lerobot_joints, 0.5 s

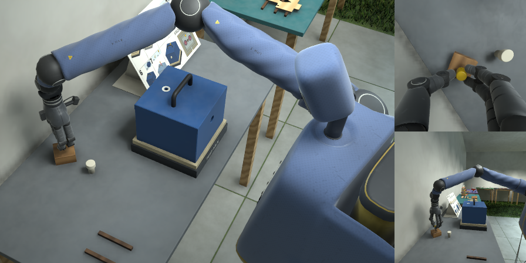R joints 112 -12 -123 65 -64 34 2, 848 251 886, 0 1 -100, -97 23 0, 18, tips 0 -22 176, 15 19 178, -15 19 178. Torso joints 570. Base. Camera -203 842 2164, 42 -54 -73, -75 -66 5
{"j1.pos": 111.8, "j2.pos": -11.8, "j3.pos": -122.7, "j4.pos": 65.0, "j5.pos": -63.7, "j6.pos": 34.5, "j7.pos": 2.4, "grip.pos": 12, "thumb_x.pos": 0.0, "thumb_y.pos": -21.7, "thumb_z.pos": 176.1, "index_x.pos": 15.2, "index_y.pos": 19.1, "index_z.pos": 178.2, "middle_x.pos": -15.2, "middle_y.pos": 18.7, "middle_z.pos": 178.0, "t1.pos": 569.9, "forward.pos": 0.0, "left.pos": 0.0, "turn_left.pos": 0.0}

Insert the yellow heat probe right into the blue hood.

{"j1.pos": 112.7, "j2.pos": -11.7, "j3.pos": -122.3, "j4.pos": 65.0, "j5.pos": -64.3, "j6.pos": 35.1, "j7.pos": 2.1, "grip.pos": 0, "thumb_x.pos": 0.0, "thumb_y.pos": -6.2, "thumb_z.pos": 170.9, "index_x.pos": 15.2, "index_y.pos": 6.0, "index_z.pos": 174.4, "middle_x.pos": -15.2, "middle_y.pos": 6.0, "middle_z.pos": 174.1, "t1.pos": 570.0, "forward.pos": 0.0, "left.pos": 0.0, "turn_left.pos": 0.0}
